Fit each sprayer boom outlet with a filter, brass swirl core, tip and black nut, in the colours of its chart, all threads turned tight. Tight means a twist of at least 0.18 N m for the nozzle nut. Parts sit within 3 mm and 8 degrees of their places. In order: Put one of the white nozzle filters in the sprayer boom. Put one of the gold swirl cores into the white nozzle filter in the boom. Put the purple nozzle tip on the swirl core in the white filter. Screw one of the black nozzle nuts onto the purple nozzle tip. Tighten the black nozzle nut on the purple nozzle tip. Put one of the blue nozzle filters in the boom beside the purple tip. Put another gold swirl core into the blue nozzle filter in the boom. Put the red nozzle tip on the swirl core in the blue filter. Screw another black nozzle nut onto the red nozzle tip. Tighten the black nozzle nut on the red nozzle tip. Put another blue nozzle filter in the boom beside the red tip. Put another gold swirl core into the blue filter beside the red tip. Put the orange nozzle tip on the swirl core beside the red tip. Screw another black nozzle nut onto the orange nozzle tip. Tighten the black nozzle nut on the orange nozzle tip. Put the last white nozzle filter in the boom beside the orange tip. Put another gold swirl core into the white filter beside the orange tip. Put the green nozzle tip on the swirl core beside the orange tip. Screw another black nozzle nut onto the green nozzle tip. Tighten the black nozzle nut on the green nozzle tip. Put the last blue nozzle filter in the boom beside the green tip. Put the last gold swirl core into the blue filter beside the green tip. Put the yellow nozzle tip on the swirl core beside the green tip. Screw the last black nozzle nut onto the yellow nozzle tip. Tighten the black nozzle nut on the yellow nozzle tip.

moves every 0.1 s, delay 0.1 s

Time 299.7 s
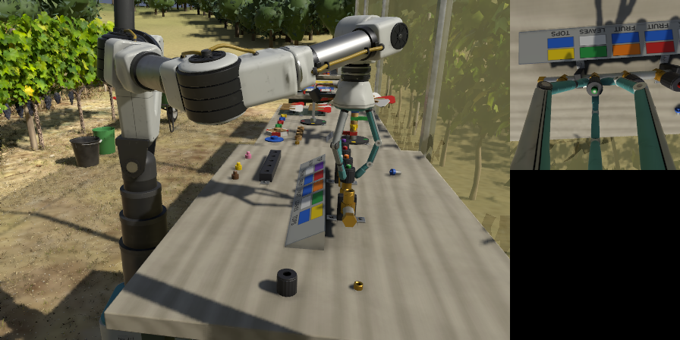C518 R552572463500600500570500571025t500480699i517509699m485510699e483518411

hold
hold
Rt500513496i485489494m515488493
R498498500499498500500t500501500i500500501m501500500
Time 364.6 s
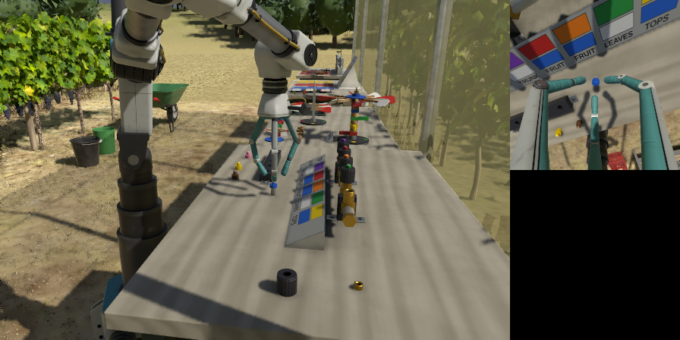C518 R512582490500600500412500453042t500473699i524514699m476513699e462474425

Re498555483
Re498550487
Re499544491
Re499535494
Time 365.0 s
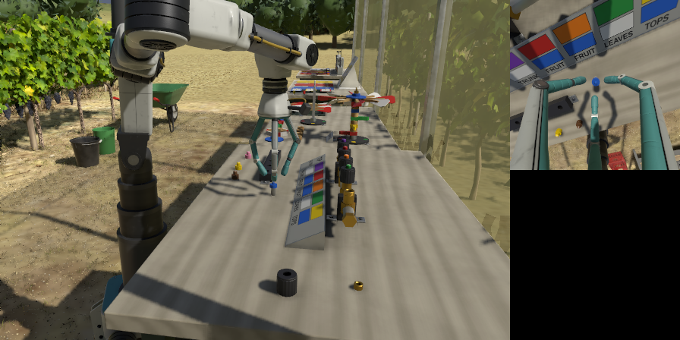C518 R512582490500600500412500453042t500473699i524514699m476513699e461492419

Re498529495
Re498524496
Re498522496
Re499518497
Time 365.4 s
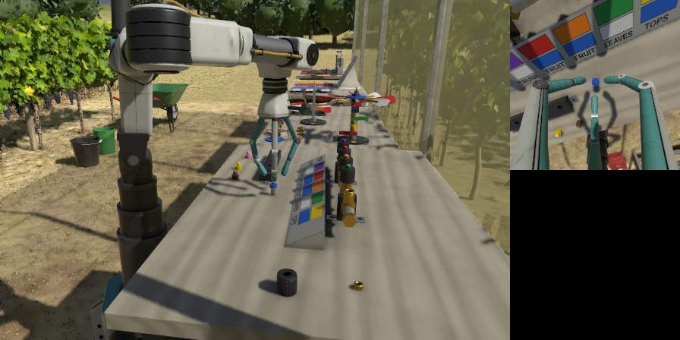C518 R512582490500600500412500453042t500473699i524514699m476513699e462501418

Re498516497
R499499500e498514498
Re498513498
Re498510499
